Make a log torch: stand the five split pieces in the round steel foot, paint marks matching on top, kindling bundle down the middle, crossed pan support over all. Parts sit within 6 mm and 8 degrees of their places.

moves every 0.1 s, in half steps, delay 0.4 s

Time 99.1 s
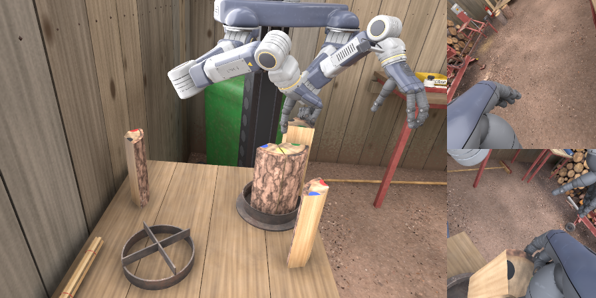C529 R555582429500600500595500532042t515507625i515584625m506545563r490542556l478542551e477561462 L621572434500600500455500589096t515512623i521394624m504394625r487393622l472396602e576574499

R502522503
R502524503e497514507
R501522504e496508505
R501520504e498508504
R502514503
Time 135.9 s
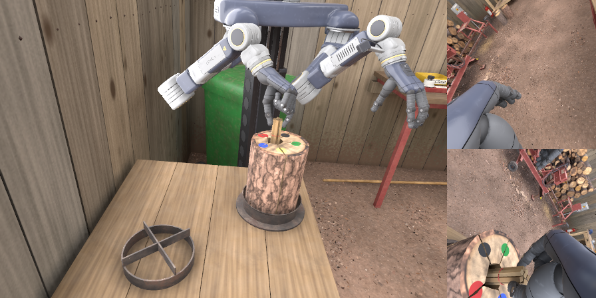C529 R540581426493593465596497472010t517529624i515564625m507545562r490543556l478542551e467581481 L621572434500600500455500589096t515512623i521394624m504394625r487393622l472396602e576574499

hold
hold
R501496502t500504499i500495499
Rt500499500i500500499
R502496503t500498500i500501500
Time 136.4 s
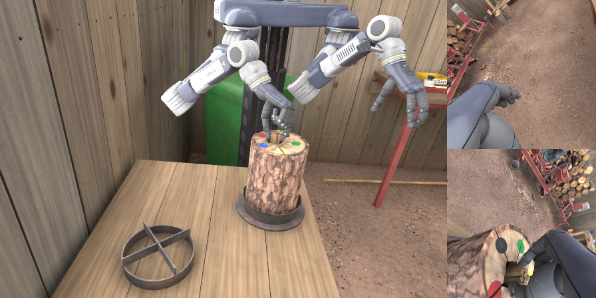C529 R541587426493593465596497472010t516529624i515564625m507545563r490543556l478542551e468584484 L621572434500600500455500589096t515512623i521394624m504394625r487393622l472396602e576574499

R501494504t500497500i500503500
R501486504t500496500i500504500
R501476502t500494500i500506500m500499503r500499502l500499501
R501466502t500494500i500505500m500499506r500500504l500500503
R501462502r500499505l500499503
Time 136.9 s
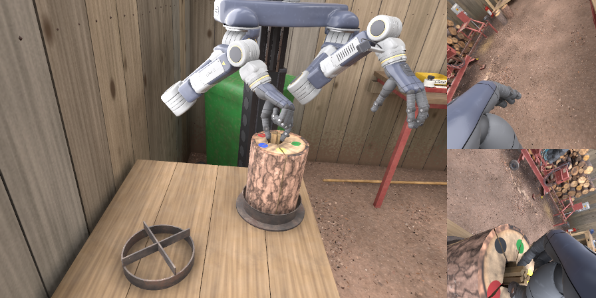C529 R541587426493593465596497472012t516528624i515566625m507545563r490543556l478542551e468584483 L621572434500600500455500589096t515512623i521394624m504394625r487393622l472396602e576574499

R502476503i500502500m499500506r500497505l501498506
R502492503m499500506r500497504
Rr500498503l500500503
Rr500500502l500500502
Rr500500502
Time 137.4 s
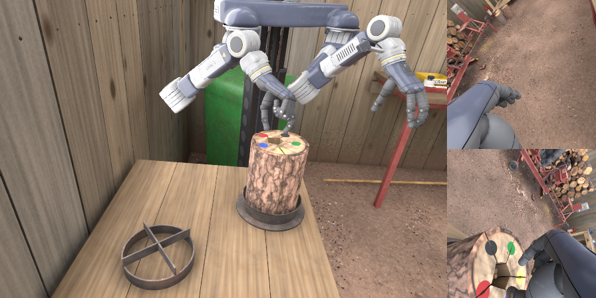C529 R541579425493593465596497472022t515521624i515572625m507544569r490542560l478541554e467579479 L621572434500600500455500589096t515512623i521394624m504394625r487393622l472396602e576574499

hold
Rr500500502l501500501
hold
hold
hold
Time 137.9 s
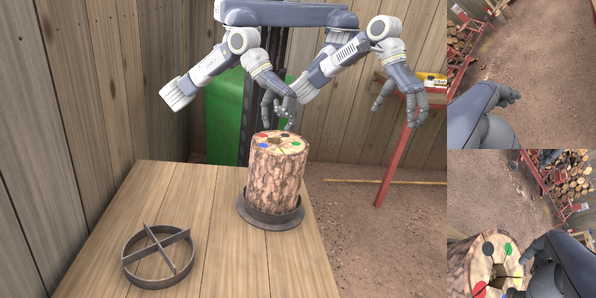C529 R541579426493593465596497472023t515520624i515574625m506544574r490540565l478539559e467579479 L621572434500600500455500589096t515512623i521394624m504394625r487393622l472396602e576574499

hold
hold
hold
Rt506503501i500504500m500500502
Rt531518497i500524499m499502518r500498506l500500501
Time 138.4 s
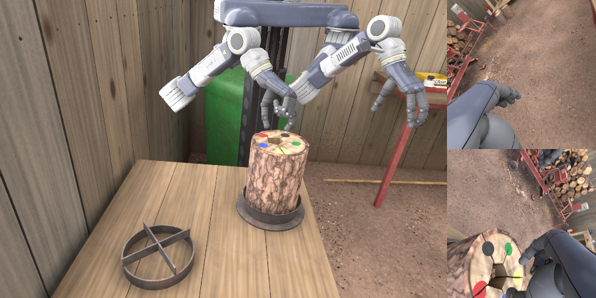C529 R541579426493593465596497472023t515520624i515574625m506544574r490540566l479539560e467579479 L621572434500600500455500589096t515512623i521394624m504394625r487393622l472396602e576574499

Rt549539484i504545491m498534548r498510535l499501519
Rt545556467i508554480m498587541r493553553l491523541
Rt517563456i509542477m499604508r493597529l480567534
Rt489550462i508524482m500576480r494594495l479580506
Rt487526481i504509493m501522487r499547485l488555488
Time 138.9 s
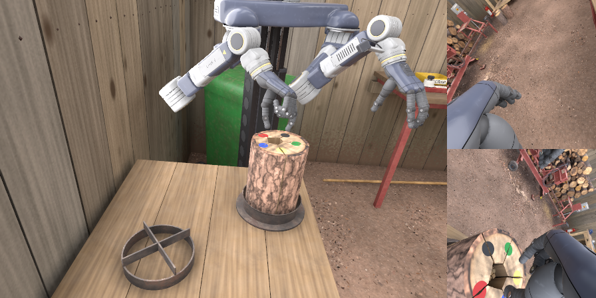C529 R541579426493593465596497472021t535529624i515588625m505543585r490538570l479539561e467579479 L621572434500600500455500589096t515512623i521394624m504394625r487393622l472396602e576574499

Rt491507496i500497503m500502498r500511492l498519489
Rt499491507i494475519m499477514r501490507l501504497
Rt493477513i490443527m499427511r503452516l502483510
Rt482464511i492427519m501406482r506413493l512440508
Rt469456500i498434505m503425456r506418456l517423478
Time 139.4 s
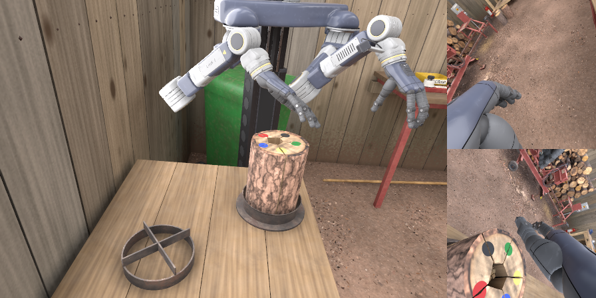C529 R541579426493593465596497472028t560601575i526640601m504648607r482638604l458615592e467579479 L621572434500600500455500589096t515512623i521394624m504394625r487393622l472396602e576574499

Rt473465493r504453450l514443462
Rt481477493l508480463
Rt491490498i500496499m501498493l504498487
Rt497498498i500496499m500500495r500500495l502500494
R501498502502500499500t498498499i500498500m500500496l500500497
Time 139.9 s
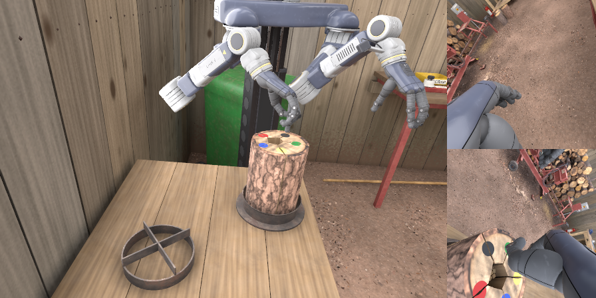C529 R541579426493593465596497472000t535561586i516558627m505547589r489543586l472546587e467579479 L621572434500600500455500589096t515512623i521394624m504394625r487393622l472396602e576574499

R501498502505502494500
R501500502511504488500e499506506
R498502501518508480500
R498502501523510473500
R500502500523512470500
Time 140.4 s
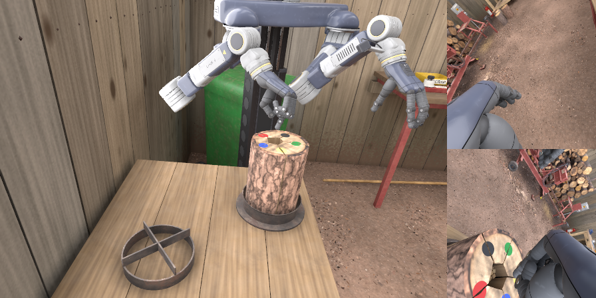C529 R541579425494594466596496472000t521545581i517548625m506543575r490540567l478538560e468579479 L621572434500600500455500589096t515512623i521394624m504394625r487393622l472396602e576574499

R500502500523512473500
R500502500515508480500
R501500502508506487500
hold
hold
